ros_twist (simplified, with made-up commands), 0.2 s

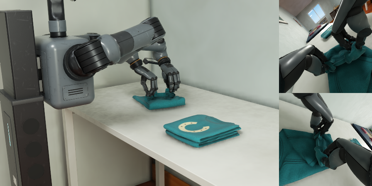R 516 105 59, -5 5 -100, 61 -79 -7, 1, tips 19 43 121, 25 60 125, 6 60 125, -13 52 121. L 637 87 61, -2 -20 -98, 11 97 -20, 0, tips 16 -44 121, 25 -61 126, 6 -57 125, -13 -50 121. Base. Camera -431 -1353 507, 51 82 -25, 85 -53 -3

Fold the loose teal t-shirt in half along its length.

right_twist: {linear: {x: 0.010, y: 0.061, z: -0.028}, angular: {x: 0.03, y: 0.01, z: 0.03}}
right_gripper: {position: 0.000}
right_thumb: {thumb_x: 0.000, thumb_y: 0.000, thumb_z: 0.000}
right_index: {index_x: 0.000, index_y: 0.000, index_z: 0.000}
right_middle: {middle_x: 0.000, middle_y: 0.000, middle_z: 0.000}
right_ring: {ring_x: 0.000, ring_y: 0.000, ring_z: 0.000}
left_twist: {linear: {x: 0.010, y: 0.061, z: -0.031}, angular: {x: -0.05, y: 0.01, z: 0.00}}
left_gripper: {position: 0.000}
left_thumb: {thumb_x: 0.000, thumb_y: 0.000, thumb_z: 0.000}
left_index: {index_x: 0.000, index_y: 0.000, index_z: 0.000}
left_middle: {middle_x: 0.000, middle_y: 0.000, middle_z: 0.000}
left_ring: {ring_x: 0.000, ring_y: 0.000, ring_z: 0.000}
cmd_vel: {linear: {x: 0.000, y: 0.000}, angular: {z: 0.00}}
